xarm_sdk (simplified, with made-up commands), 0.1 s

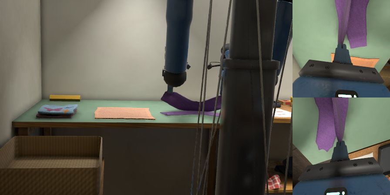R 487 -93 894, 11 3 -99, 99 -7 11, 2. L 506 187 895, 12 -1 -99, -99 7 -12, 3. Base. Camera -1169 392 1102, 99 -5 -15, -4 -100 3
right.set_servo_cartesian([487.3, -93.1, 894.1, 173.6, -2.3, 86.3])
right.set_gripper_position(17)
left.set_servo_cartesian([506.2, 187.4, 894.7, -173.4, 0.0, -94.0])
left.set_gripper_position(24)
base.move(0.0, 0.0, 0.0)

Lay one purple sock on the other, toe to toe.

right.set_servo_cartesian([454.8, -90.0, 863.0, 178.2, -0.7, 86.1])
right.set_gripper_position(0)
left.set_servo_cartesian([473.4, 190.1, 863.1, -177.9, 0.1, -94.0])
left.set_gripper_position(0)
base.move(0.0, -0.1, 0.0)
